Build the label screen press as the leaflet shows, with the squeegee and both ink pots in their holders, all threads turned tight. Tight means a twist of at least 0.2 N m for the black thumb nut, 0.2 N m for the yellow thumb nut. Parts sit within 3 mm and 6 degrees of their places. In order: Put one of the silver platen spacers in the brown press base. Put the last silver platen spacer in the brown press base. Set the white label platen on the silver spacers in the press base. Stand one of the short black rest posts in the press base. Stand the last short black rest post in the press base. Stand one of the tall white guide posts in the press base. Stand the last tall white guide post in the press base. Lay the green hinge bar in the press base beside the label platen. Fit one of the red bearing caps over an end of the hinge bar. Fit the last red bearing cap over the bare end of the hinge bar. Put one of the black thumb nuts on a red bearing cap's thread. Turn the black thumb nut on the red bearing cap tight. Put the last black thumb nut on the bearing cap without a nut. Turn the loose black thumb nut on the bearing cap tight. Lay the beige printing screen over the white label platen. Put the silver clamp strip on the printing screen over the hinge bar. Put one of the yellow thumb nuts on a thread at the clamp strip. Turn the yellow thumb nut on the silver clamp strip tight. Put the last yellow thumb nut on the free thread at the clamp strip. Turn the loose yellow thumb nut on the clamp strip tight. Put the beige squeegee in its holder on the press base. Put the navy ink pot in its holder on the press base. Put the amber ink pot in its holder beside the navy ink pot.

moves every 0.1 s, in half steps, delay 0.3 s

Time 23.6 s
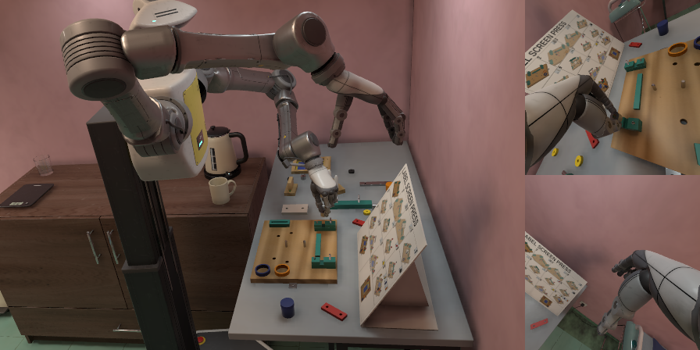C527 R536593456500600500600500496104t509490633i525612635m507613635r489613631e426537429 L525709575501600500458500591006t516465634i517433635m507452568r489453560e501626681

L450522447500528500500t500487496
L471532469499516502500t500487496
L488526490499506502500t500487496
L496516502t500487496
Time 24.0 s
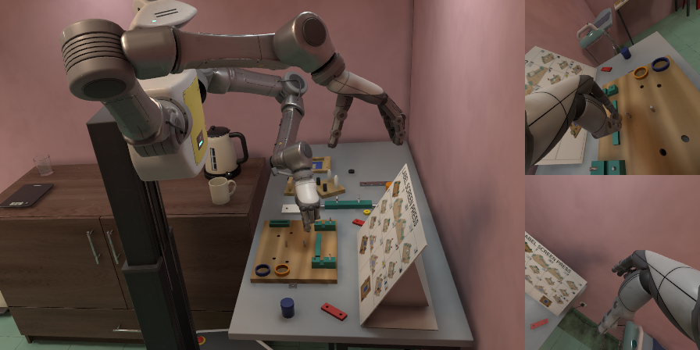C527 R536593456500600500600500496104t509490633i525612635m507613635r489613631e426537429 L510710558501600500487500599006t516465634i517433635m507452568r489453560e510628666

Lt500487496
L499500502t500487496
Lt500487496
Lt500487496
